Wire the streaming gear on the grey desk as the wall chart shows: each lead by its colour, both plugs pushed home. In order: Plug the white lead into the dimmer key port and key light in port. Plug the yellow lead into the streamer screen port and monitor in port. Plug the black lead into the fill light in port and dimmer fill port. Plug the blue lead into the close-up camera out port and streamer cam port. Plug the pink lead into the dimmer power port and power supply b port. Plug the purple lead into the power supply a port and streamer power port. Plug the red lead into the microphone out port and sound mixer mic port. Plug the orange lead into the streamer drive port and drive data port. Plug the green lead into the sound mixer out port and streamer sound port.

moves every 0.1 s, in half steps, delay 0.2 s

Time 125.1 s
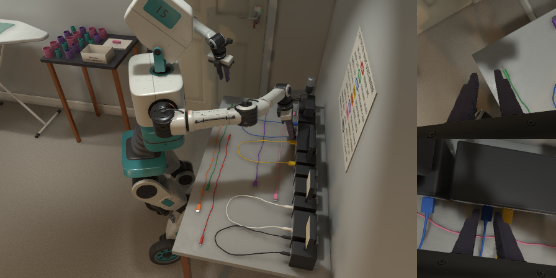C542 R597777558529596493477500403026e531700505 L517750644516596525583501445029e457680684

R421460486500512502500
R411468485500514502503
R409470485500516502500
R409468485500516502500
R407468485500514502500
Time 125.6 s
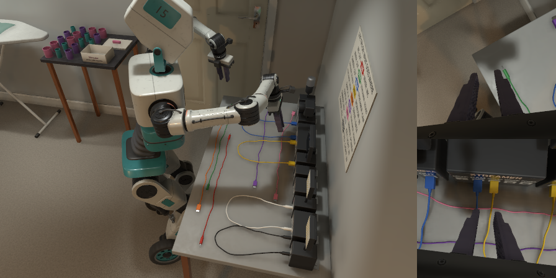C542 R579764556529595491468500405026e530690493 L517750644516596525583501445029e457680684

R409470485500514502500e490466481
R413472486498514502500
R425476487498512502500
R441480490500510504500
R462488494500508504500
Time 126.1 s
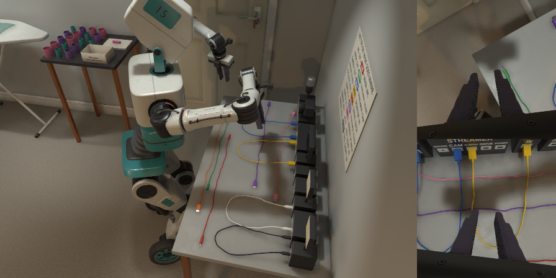C542 R554755552528595487456501410029e528681487 L517750644516596525583501445029e457680684

R484496496
hold
hold
hold
B500500495
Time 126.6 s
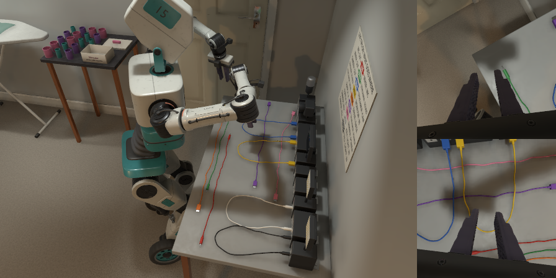C542 R545752550526596486451500413029e527679486 L517750644516596525583500445029e457680684

B502500483
B504500467
L502500498 B505500452
L502500496 B506500441
R500500498 B506499435
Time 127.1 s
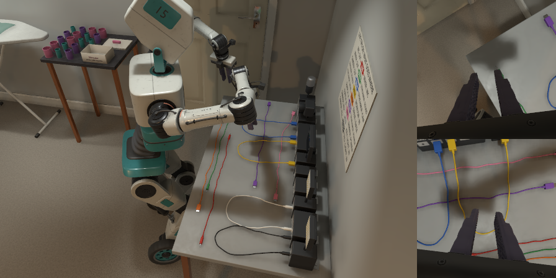C542 R546752545525596484447500415029e524679481 L522750640517596524580500440029e465680682

R500500498 B506499436
B506500442
B505500452
B503500466
L500500502 B501500483
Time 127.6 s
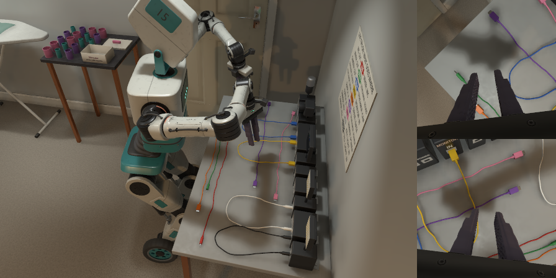C542 R544752518520596479428500430029e508679461 L543750615522596519564501423029e498679671

R500500502 L498500504
hold
hold
R500500500
hold
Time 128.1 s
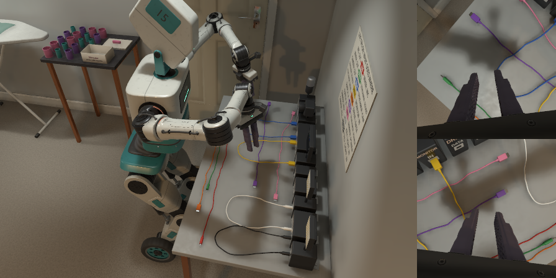C542 R542752511519596478424500435029e503679456 L548750609523596518559501419029e505680667

hold
R507504487500510500500 L526506502500492500500
R517510471500520500500 L554514505500486500500
R524514460500530500500 L576520507500480500500
R526514456500536500500 L588522508500476500500
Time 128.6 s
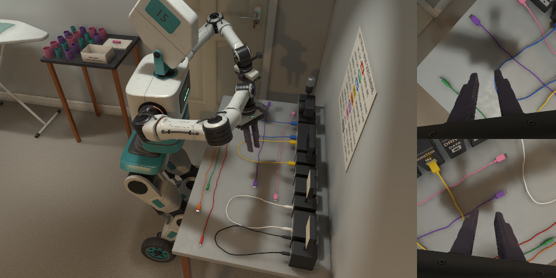C542 R543753509518596477421500439029e503679456 L552751609523596519562500422029e506680666

R527516452500536500500 L594524509500474500500
R527518450500536500500 L598524509500472498500e541504452
R529516453500538498500 L597524511500472498500e541506446
R529514453500538498500 L598522509500474498500
R529516451500536500500 L598524509500474498500
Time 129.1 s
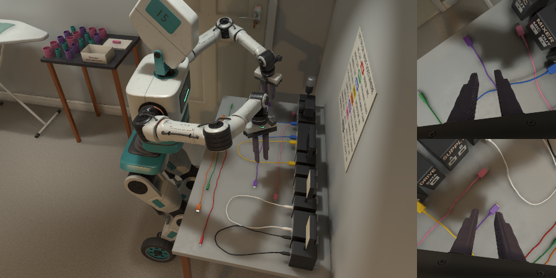C542 R551757496508596472405499469029e503682454 L576757611517596523579501439029e517681655

R527516452500536500500 L598524509500474496500
R527514454498536498500 L589526511500476496500
R524514456498532498500 L579528512500478496500
R526514456500532498500 L557540514500482496500
R527518454500536498500 L531554517500488498500
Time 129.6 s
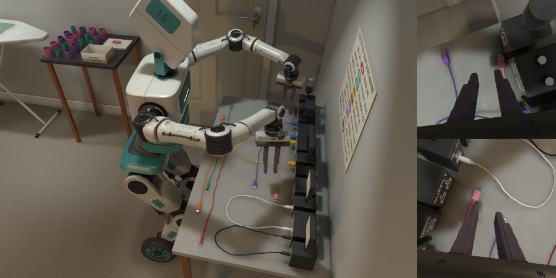C542 R558762483499596471400500504029e503686453 L602764614510596527592501461029e529688635

R524534460500532500500 L510556519500494498500
R519552470498524500500 L496548516
R512560481498514498500 L493530509
R505554492 L496512504
R502536498
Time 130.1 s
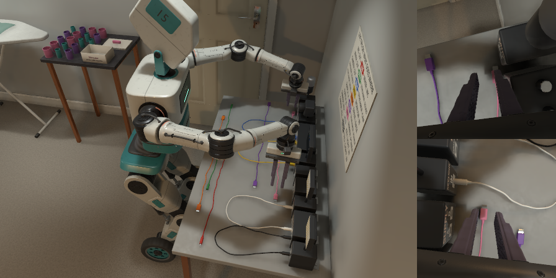C542 R564771473490596472405499531029e506693455 L607777618509596528595501468029e532698627

hold
hold
hold
R500500500
L502500500498500498496
L502502498492498495500
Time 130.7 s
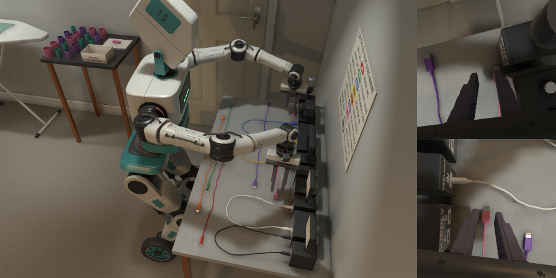C542 R564778472491596472405501532029e506697455 L606778618509596528595500468029e532699628

L502504496487496491493
L501504494485494489500
L501504494483494488500
L503504494483496488497
L503506494483496486494
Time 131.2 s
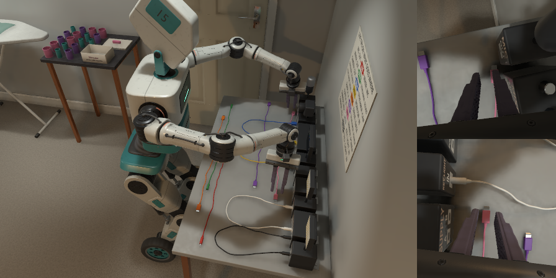C542 R564778472491596472405501532029e506697455 L607778618515597520595492471022e530698635

L503508494483496486500
L505514494485498489500
L511528495491498493500
L514538497
L510536497498500498500
